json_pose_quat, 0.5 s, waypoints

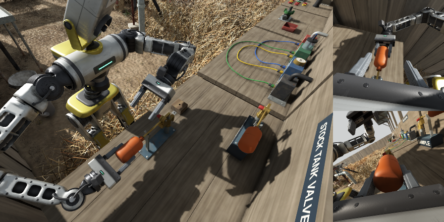R 382 -202 149, 12 99 0, 96 -12 -23, 55. L 377 -90 284, -10 -84 -53, -99 12 0, 79. Base. Camera 624 -383 731, -30 58 -76, 84 54 8
{"right": {"position": [0.382, -0.202, 0.149], "rotation": [0.527, -0.581, -0.403, -0.471], "gripper": 0.055}, "left": {"position": [0.377, -0.090, 0.284], "rotation": [0.364, 0.579, -0.654, 0.324], "gripper": 0.079}, "base": [0.000, 0.000, 0.000]}

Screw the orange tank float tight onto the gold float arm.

{"right": {"rotation": [0.683, -0.699, -0.102, -0.186], "gripper": 0.051}, "left": {"position": [0.378, -0.090, 0.284]}}
